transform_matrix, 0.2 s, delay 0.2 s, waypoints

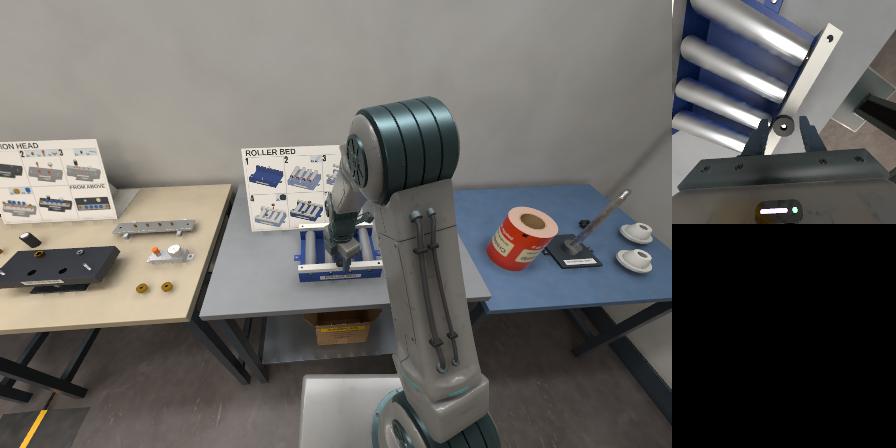R 476 133 85, 1 0 -100, -81 -58 -1, 44. Base. Camera 5 150 726, 70 0 -71, -1 -100 0
matrix: 0.582 -0.813 0.007 0.476 -0.814 -0.582 0.004 0.133 0.000 -0.008 -1.000 0.085; gripper: 0.044
base: 0.000 0.000 0.000

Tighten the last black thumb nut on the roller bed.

matrix: 1.000 -0.010 0.006 0.476 -0.010 -1.000 0.000 0.133 0.006 0.000 -1.000 0.085
